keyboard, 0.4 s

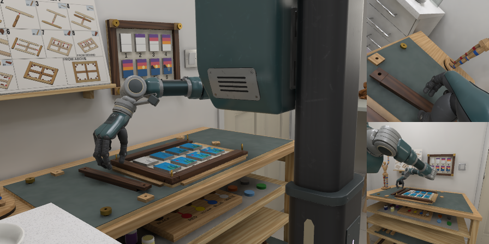R -207 287 925, 0 100 0, -61 0 -79, 36, tips 15 21 124, 23 72 126, 6 73 126, -10 41 66, -22 39 60. Base. Camera 357, -1 19 98, 100 4 0

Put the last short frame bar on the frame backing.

> a5 f6 s6
